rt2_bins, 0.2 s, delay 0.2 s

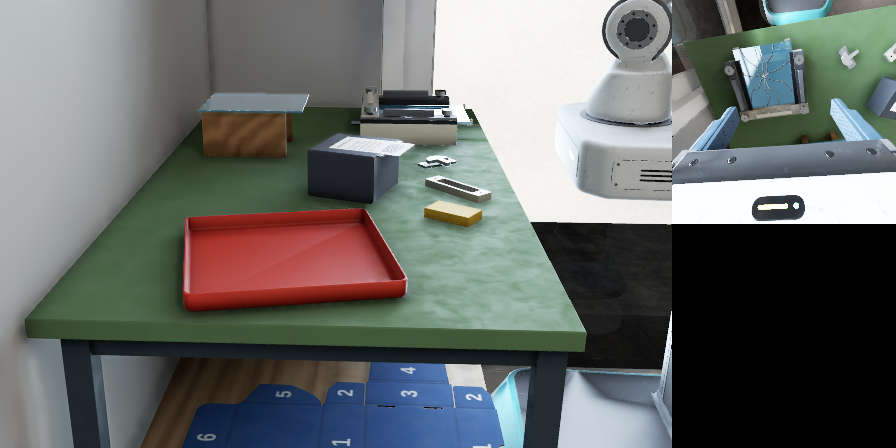R 402 -97 304, 0 0 -100, 0 100 0, 110. Base. Camera 428 1509 402, 10 -93 -34, -99 -11 0

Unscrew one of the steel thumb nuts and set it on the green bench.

0 127 130 119 128 128 105 93 128 128 128
